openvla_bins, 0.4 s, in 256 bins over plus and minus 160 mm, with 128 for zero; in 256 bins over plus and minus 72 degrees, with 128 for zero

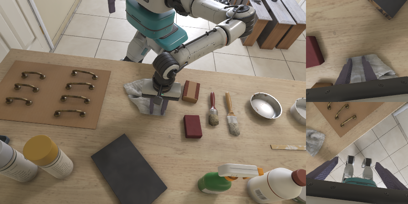R -203 -403 749, -8 55 83, -65 -66 38, 128. L 16 37 764, -8 55 83, -99 -11 -3, 32. Camera 666, 8 -55 -83

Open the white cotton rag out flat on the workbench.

128 128 128 128 128 128 255 129 116 112 128 127 126 64
